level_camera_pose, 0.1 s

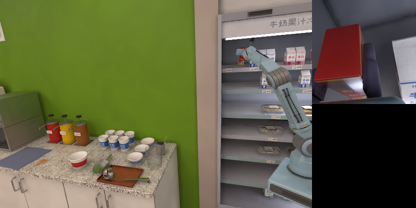R 694 37 1529, 27 -6 96, 96 9 -26, 39. Base. Camera 777, -2 25 97, 100 8 0
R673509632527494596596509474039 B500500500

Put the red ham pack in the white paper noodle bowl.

R672509632521490597595523482035
